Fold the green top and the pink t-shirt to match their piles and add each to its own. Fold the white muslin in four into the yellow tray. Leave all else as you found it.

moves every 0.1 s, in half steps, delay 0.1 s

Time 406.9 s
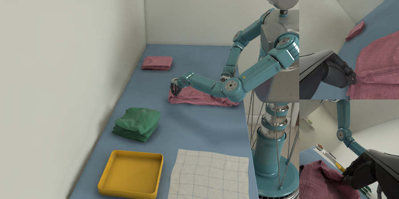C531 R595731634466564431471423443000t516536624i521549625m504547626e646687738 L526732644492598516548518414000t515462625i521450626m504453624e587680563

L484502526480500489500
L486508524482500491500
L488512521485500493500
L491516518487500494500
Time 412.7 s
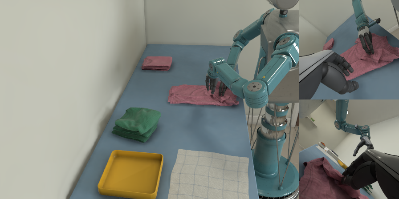C531 R596733637468570436468428438000t516536624i521549625m504547626e647686740 L573709609500600500513500401027t515474625i521433625m504432625e600665518

hold
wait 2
R500498503
R501498506t503530486i498481490m500492494
R501498508t501513495i499499499m500505499
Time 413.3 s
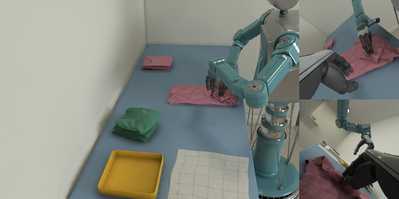C531 R596734638469571437468429437000t515536624i521549625m503547625e647685741 L574709608500600500513500401027t515474625i521433625m504432625e600665518

R502498510t500495499i500510499m500517500
R502496510t500490500i500517501m502519501
R502496510t500487501i501518500m502517501
R501496508t500492501i500510500m501507500
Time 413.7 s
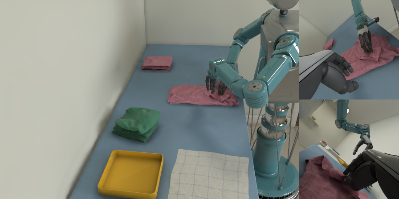C531 R596733640468571436468429437021t515529624i521565626m504565625e647683742 L574709608500600500513500401027t515474625i521433625m504432625e600665518

R501498508i500502499m500501500
Rt500500501
R500500503t500501500i500499500
hold
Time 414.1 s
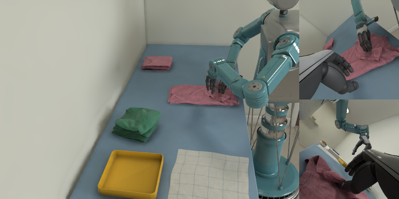C531 R597733641469570436468429437025t515527624i521567625m504566625e647682743 L574709608500600500513500401027t515474625i521433625m504432625e600665518

hold
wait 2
R502496510507500498500t500497500i500502500m500503500
R504490521511500496500
R503486531513500493500
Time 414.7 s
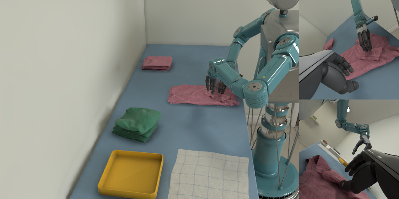C531 R597731644470574440467433434029t515525624i521568625m504569625e648680745 L574709608500600500513500401027t515474625i521433625m504432625e600665518

R501484537516500490500
R498478544519504489500
R493472551519508489500
R486466556516510490500
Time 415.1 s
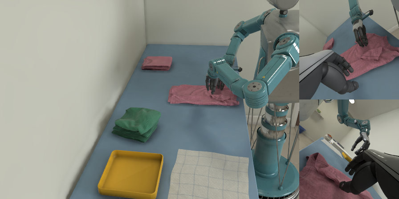C531 R596727654474583452459445427030t515524624i521569625m504569625e651672751 L574709609500600500513500401027t515474625i521433625m504432625e600665518

R479464558516510490500
R472464557519510489500
R466464555519510489500
R462466554517510488500
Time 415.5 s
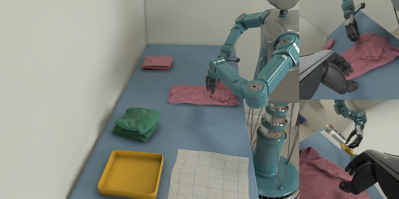C531 R591720665477590463451456424030t515524624i521569625m504569625e651660756 L574709608500600500513500401027t515474625i521433625m504432625e600665518

R457470553517510488500
R453476552517510488500
R449480551517510488500
R444484550517510488500
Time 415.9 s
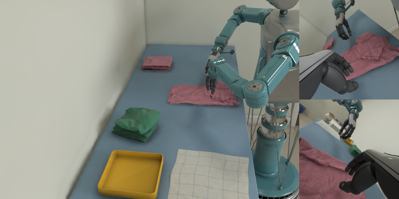C531 R581715678483596477441472424030t515524624i521569625m504569625e646647757 L574709608500600500513500401027t515474625i521433625m504432625e600665518

R443486549516510487500
R441488545513510487500
R439490544512510489500
R436492541513508490500
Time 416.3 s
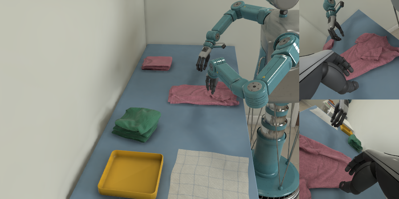C531 R570713687490599486435483426030t515524624i521569625m504569625e640642755 L574709608500600500513500401027t515474625i521433625m504432625e600665518

R436494538513508490500
R437496534512508492500
R441496529511508493500
R447496524508506493500
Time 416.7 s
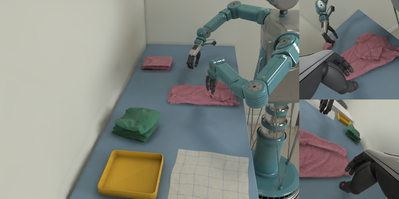C531 R556712695497600496430495429030t515524624i521569625m504569625e632641750 L573709609500600500513500401027t515474625i521433625m504432625e600665518

R454498519507506495500e465494477
R462500515507506495500
R470500512505504497500
R482500506
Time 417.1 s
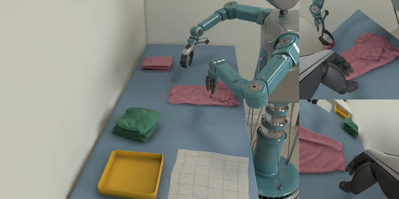C531 R549712698500600499428500431030t515524624i521569625m504569625e626640746 L573709608500600500513500401027t515474625i521433625m504432625e600665518

hold
hold
hold
L505500509
L509500520
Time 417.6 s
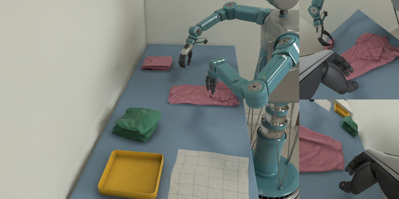C531 R548712698500600500428500431030t515524624i521569625m504569625e625640746 L574709610500600500513500401027t515474625i521433625m504432625e600665518

L515502530
L515502535
L520502542500502500500
L522502546
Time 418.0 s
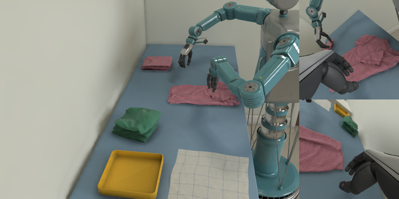C531 R548712698500600500428500431030t515524624i521569625m504569625e625640746 L578710618500600500512500401027t515474625i521433625m504432625e597668523

L524504553500502500500
L526506557
L525508561500502500500e477518554
L527508563e479516555
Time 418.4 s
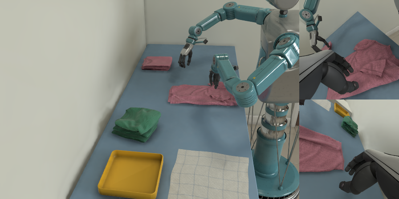C531 R548712698500600500428500431030t515524624i521569625m504569625e625640746 L583711630500600500511500401027t515474625i521433625m504432625e592673533

L527508563
L528508564500502500500
L527510563
L525510564
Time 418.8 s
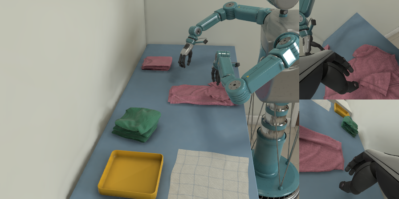C531 R548712698500600500428500431030t515524624i521569625m504569625e625640746 L589713643500600499510499400027t515474625i521433625m504432625e589677546

L524510563
L525510564
L525512564
L524512563
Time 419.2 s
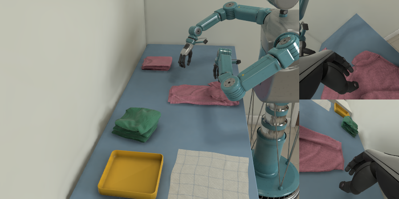C531 R548712698500600500428500431030t515524624i521569625m504569625e625640746 L593715655500600499510499401027t515474625i521433625m504432625e588680560

L522514562
L524516563
L521518563
L521520563
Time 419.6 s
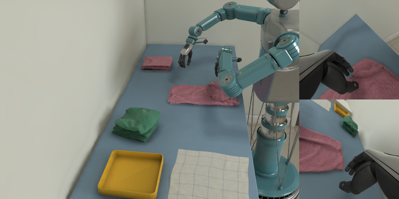C531 R548712698500600500428500431030t515524624i521569625m504569625e625640746 L598718668500600499510499401027t515474625i521433625m504432625e589683574

L519522559
L519524556
L517528549
L513530541e514506534
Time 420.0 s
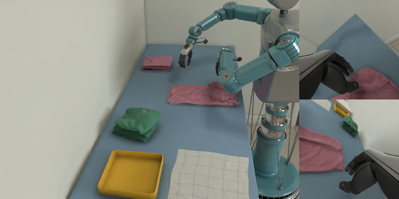C531 R548712698500600500428500431030t515524624i521569625m504569625e625640746 L602724680500600499510499401027t515474625i521433625m504432625e593685585

L509532533e504496527
L507530529e498488522
L507524523e501492518
L505520517
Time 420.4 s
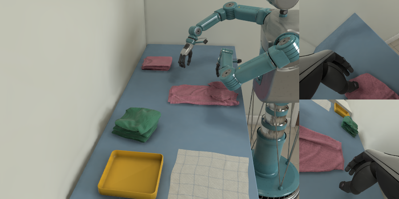C531 R548712698500600500428500431030t515524624i521569625m504569625e625640746 L604730686500600499510499401027t515474625i521433625m504432625e594684591

L502512510
hold
hold
hold
L500520500
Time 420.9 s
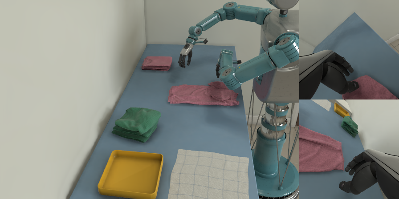C531 R548712698500600500428500431030t515524624i521569625m504569625e625640746 L604731687500600499510499401027t515474625i521433625m504432625e595684592

L500540503
L502546501
L500540500
L500524500
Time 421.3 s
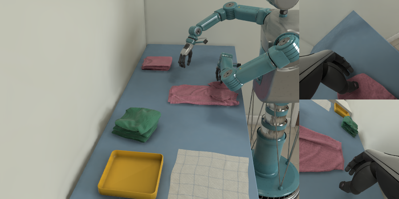C531 R548712698500600500428500431030t515524624i521569625m504569625e625640746 L604739687500600499510499401027t515474625i521433625m504432625e597687592

hold
L500502500
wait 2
Lt501494500i500504500m500505500
L500502497
Lt500494500i500504500m500505500
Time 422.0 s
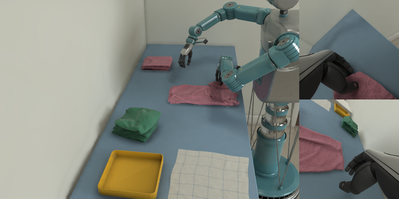C531 R548712698500600500428500431030t515524624i521569625m504569625e625640746 L604740687500600499510499401021t515471625i521435625m504436625e598688592

L500502497t500494500i500504500m500505500
L500502497t500495500i500504500m500505500
L498502496t500494500i500504500m500505500
L498502496t500494499i500505500m500505500
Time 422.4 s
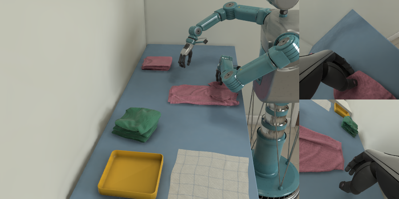C531 R548712698500600500428500431030t515524624i521569625m504569625e625640746 L604740687500600499510499401012t515466625i521439625m504441625e597688591

Lt500494499i500505500m500505500
Lt500494500i500505500m500505500
L498502499t500495500i500505500m500506500
Lt500495500i500506500m500506500
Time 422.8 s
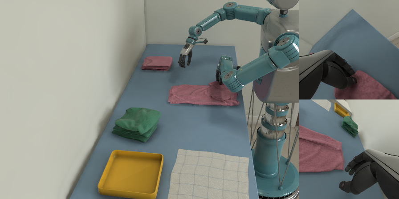C531 R548712698500600500428500431030t515524624i521569625m504569625e625640746 L604740686500600499510499401002t515462625i521444626m504446626e597688591

Lt500492499i500506499m500506499
L500504500t500497499i500508498m500506499
Lt500490497i499507498m500504498
Lt502477490i498516493m501509495
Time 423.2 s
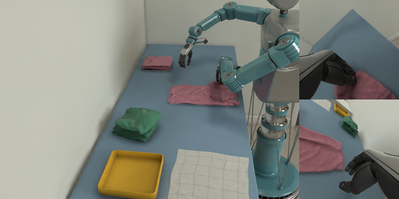C531 R548712698500600500428500431030t515524624i521569625m504569625e625640746 L604740686500600500510500401000t516462626i522447626m503450627e597688591

Lt503465483i497523489m502512493
Lt504462480i496525487m502513492
Li496524488
Lt504462480
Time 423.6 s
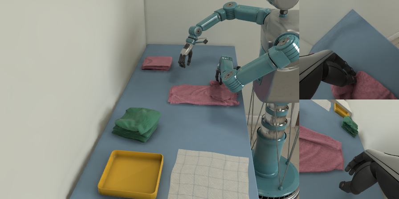C531 R548712698500600500428500431030t515524624i521569625m504569625e625640746 L604740686500600499510499401000t515460625i521448626m502452625e597688591

hold
L500502500i497525487
L498498499503500500500
L498490499
L500484497504500501500
L500478497504500501500
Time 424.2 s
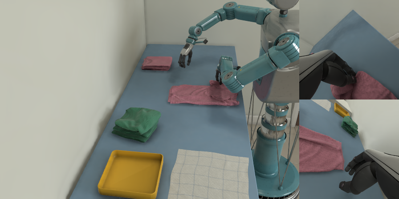C531 R548712698500600500428500431030t515524624i521569625m504569625e625640746 L604739686500600501510501401000t515460625i522448626m502452625e597688589

L499474494507500501500
L498470493507500501500
L499468489512500502500
L497466485514500501500
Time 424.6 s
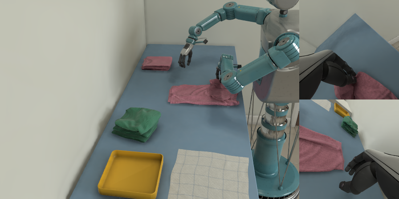C531 R548712698500600499428500431030t515524624i521569625m504569625e625640746 L603733685499600507510507401000t515460625i522448626m502452625e595688585

L496468476517500501500
L495472471517500501500
L495476468517500501500
L495478465517500501500
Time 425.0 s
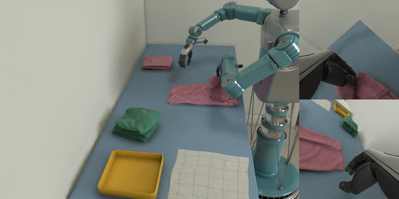C531 R548712698500600499428500431030t515524624i521569625m504569625e625640746 L603726679498598519510520402000t515460625i522448626m502452625e594689575

L495484462519500502500
L494490459519500502500
L493498458522500502500
L493502458524500502500
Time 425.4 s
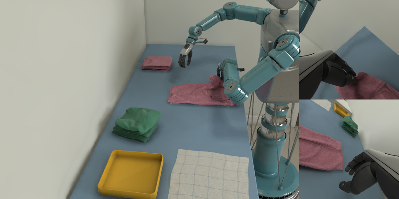C531 R548712698500600499428500431030t515524624i521569625m504569625e625640746 L601724673497595531509531406000t515460625i522449626m503452625e597692561

L493504458524500502500
L493504458523500503500
L494506457523500503500
L494506457524500502500
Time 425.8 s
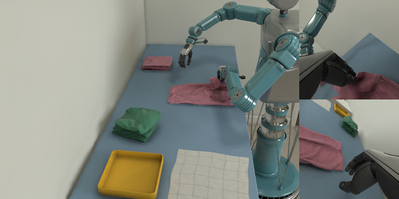C531 R548712698500600499428500431030t515524624i521569625m504569625e625640746 L600724665495588547509547412000t515460625i522449626m503452625e602693547

L493508458524500502500
L493510458523500503500
L493512461522500502500
L495516462520500501500
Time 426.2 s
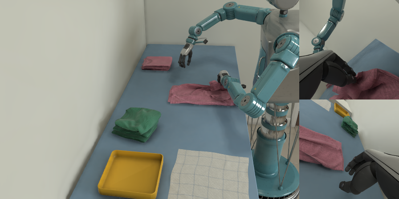C531 R548712698500600499428500431030t515524624i521569625m504569625e625640746 L598725656494579562508562422000t515460625i522449626m503452625e608692536

L495518468519500502500
L495518471517500501500
L496518476514500501500
L496518479512500502500
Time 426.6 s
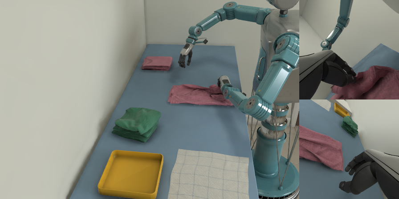C531 R548712698500600499428500431030t515524624i521569625m504569625e625640746 L597728650493570571507572431000t515460625i522449626m503452625e611692531

L497516482510500500500
L498512486507500501500
L499506492504500501500
L500502497
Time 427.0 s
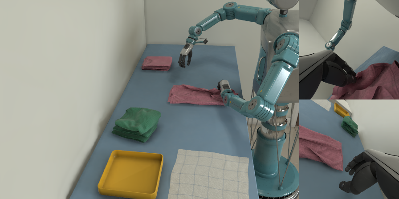C531 R548712698500600500428500431030t515524624i521569625m504569625e625640746 L597731647493565576506576435000t515460625i522449626m503452625e613692530

hold
hold
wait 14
R499506494499500502500
R499512489496498505500
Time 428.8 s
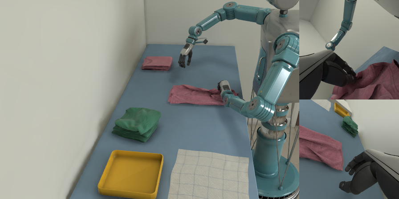C531 R548712698500600499427499431030t515524624i521569625m504569625e625641746 L597731646492565576506576436000t515460625i522449626m503452625e613692530

R497518485491496508500
R497524482488496511500
R498528480487496513500
R497530475486494514500
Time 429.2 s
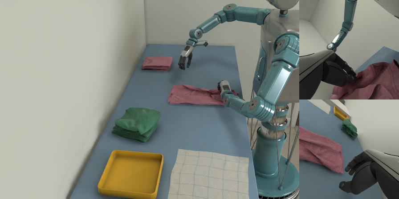C531 R547716694494600493429491430030t515524624i521569625m504569625e626646746 L597731646492565576506576436000t515460625i522449626m503452625e613692530

R497532475486492514500
R496534473486492514500
R494534475486494514500
R496534473484494513500
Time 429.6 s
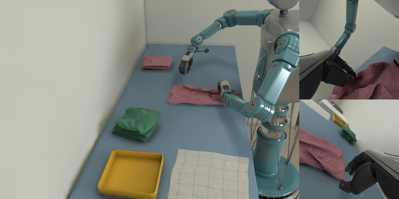C531 R546724688483597481436475428030t515524624i521569625m504569625e628657745 L597731646492565576506576436000t515460625i522449626m503452625e613692530

R496534476486496512500
R494534475488496511500
R493534477488494511500
R495536481488494511500
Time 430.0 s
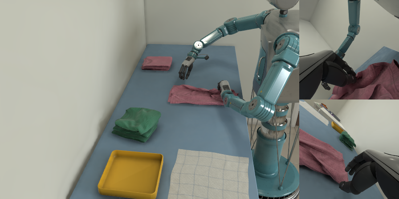C531 R545730682477593471441463428030t515524624i521569625m504569625e630670741 L597731646492565576506576436000t515460625i522449626m503452625e613692530

R497536487491496508500
R498532493
R497526497499500502500
R498520499
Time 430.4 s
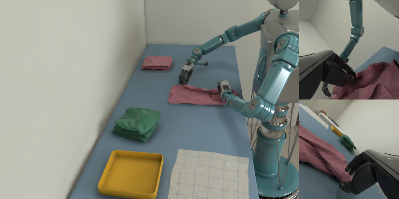C531 R544736680474591467443458429030t515524624i521569625m504569625e631678736 L597731646492565576506576436000t515460625i522449626m503452625e613692530

R500514500
hold
R500500500
hold
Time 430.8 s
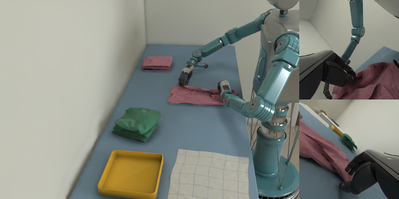C531 R544739680474591467443458429030t515525624i521569625m504569625e631679735 L597731646492565576506576436000t515460625i522449626m503452625e613692530

hold
R498500499t500502500i500499500m500498500
R497502497t500505500i500496500m500495500
R497502495t500505500m500495500
R497502495t500505500i500496500m500495500
